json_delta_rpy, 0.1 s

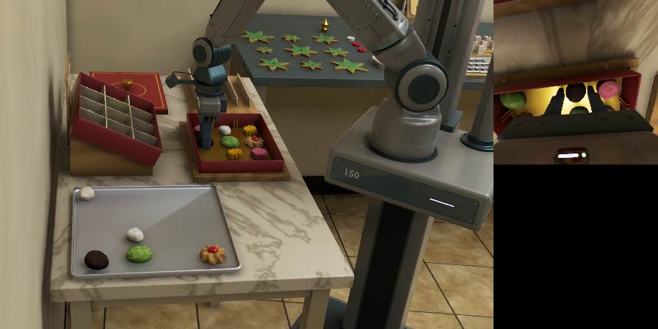R 160 -443 5, 0 0 -100, -81 -59 0, 44. Base. Camera 1488 283 755, -80 -37 -47, -46 88 10

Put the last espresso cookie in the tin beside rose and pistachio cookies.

{"arm": {"position": {"x": 1.0, "y": 0.4, "z": 9.8}}}
